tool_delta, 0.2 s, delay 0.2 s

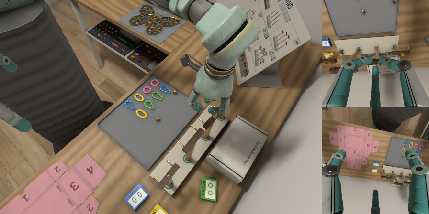R -290 254 167, 0 100 0, 87 0 50, 142, tips 0 -82 147, 71 41 147, -71 41 147. L 112 460 280, 1 100 2, 26 -2 97, 20, tips 0 19 146, 15 -9 146, -15 -9 146. Base. Camera 690, -3 86 52, 100 3 0

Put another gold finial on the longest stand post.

R500500500500500500500 L581512554500501508505t500501500i503498500m497498501 B500500500
